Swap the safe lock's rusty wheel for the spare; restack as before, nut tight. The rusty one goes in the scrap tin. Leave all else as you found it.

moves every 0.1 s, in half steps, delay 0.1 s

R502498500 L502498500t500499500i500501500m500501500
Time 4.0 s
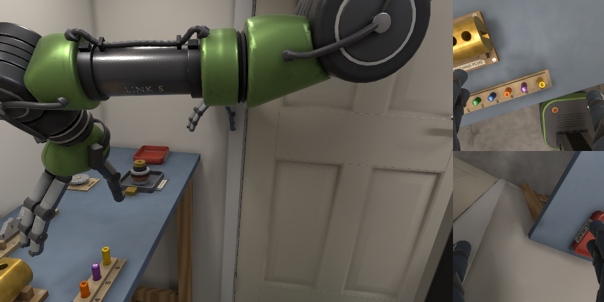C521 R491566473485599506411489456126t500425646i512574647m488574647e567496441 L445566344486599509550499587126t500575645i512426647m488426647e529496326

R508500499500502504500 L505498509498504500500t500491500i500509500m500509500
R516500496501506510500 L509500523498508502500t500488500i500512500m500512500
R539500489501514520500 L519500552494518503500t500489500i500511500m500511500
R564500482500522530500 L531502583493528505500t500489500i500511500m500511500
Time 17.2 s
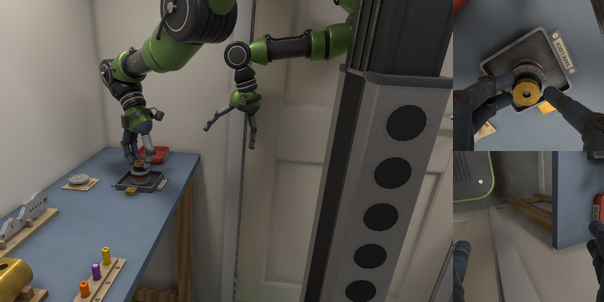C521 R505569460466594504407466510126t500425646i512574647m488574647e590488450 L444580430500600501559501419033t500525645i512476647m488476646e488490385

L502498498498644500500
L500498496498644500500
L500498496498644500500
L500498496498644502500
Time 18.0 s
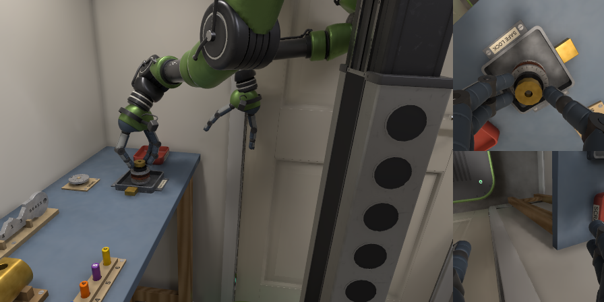C521 R505569460466594504407466510126t500425646i512574647m488574647e590488450 L444580430501600500420501440033t500525645i512476647m488476646e504500374

L500498500500644502500
L500498500502638502500
L500500500502628502500
L498498500504610502500
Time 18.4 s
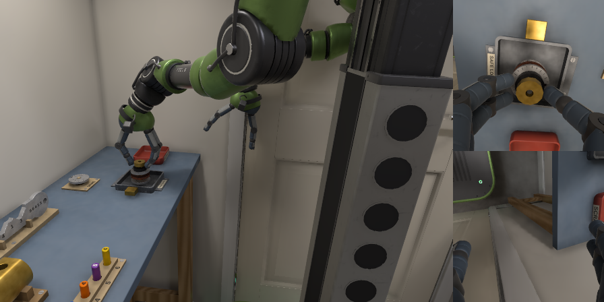C521 R505569460466594504407466510126t500425646i512574647m488574647e590488450 L444580430501600499402502518033t500525645i512476647m488476646e511504362

L498498500504574502500
L498498500502540502500
hold
hold
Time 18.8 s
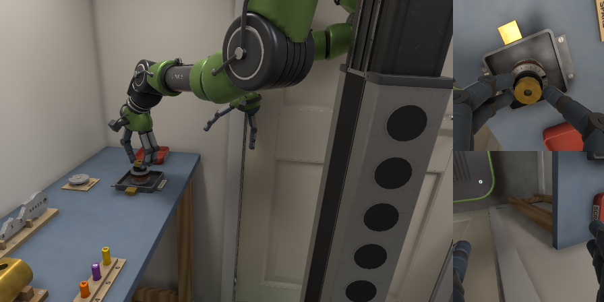C521 R505569460466594504407466510126t500425646i512574647m488574647e590488450 L443579430500600500417500556033t500525645i512476647m488476646e513505357

hold
Lt500499500i500502500
L500498498500496500500t500495500i500506500m500505500
L500498498500494500500
L500498498500494500500t500495500i500506500
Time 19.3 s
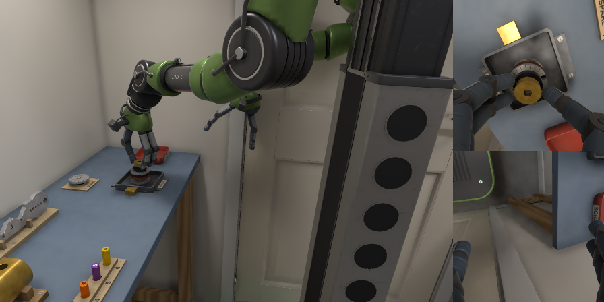C521 R505569460466594504407466510126t500425646i512574647m488574647e590488450 L443579430500600500417500556028t500523645i512479647m488477646e513505357

L500500500500492500500t500499500i500505500m500505500
L500500500500490500500i500501499m500505500
L500500498500482500500t500493498i500506498m500504499
L500500498500452500500t500487495i500510496m500508497
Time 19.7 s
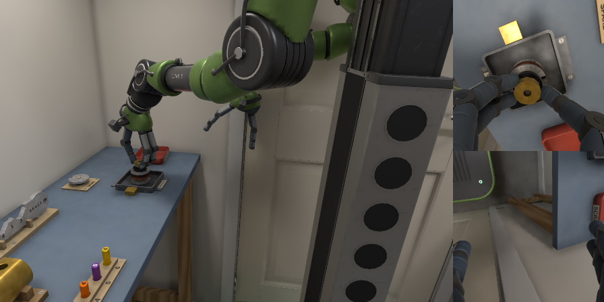C521 R505569460466594504407466510126t500425646i512574647m488574647e590488450 L443579430500600499414500552024t500522646i512481647m488481647e513505358

L500500498500420500500t500482493i500514495m500512495
L500500498500390500500t500486494i500511496m500509496
L502498496500372502500t500487495m500508497
L502498496500360502500t500485495i500511496m500509497
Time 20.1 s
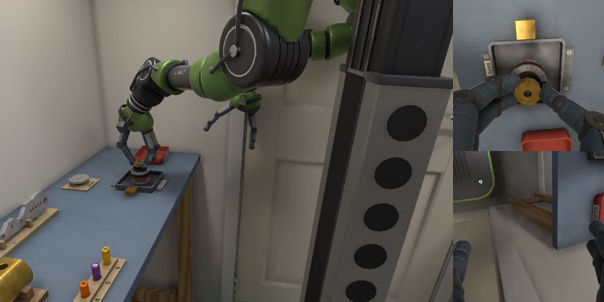C521 R505569460466594504407466510126t500425646i512574647m488574647e590488450 L443580430501600500402501518021t500520645i512483646m488482646e512504361

L502498496500356502500t500484494i500512496m500511497
L502498496498356502500t500483494
L502498498498356502500t500487495i500510496m500509497
L504498498498356500500t500489496i500509497m500507497
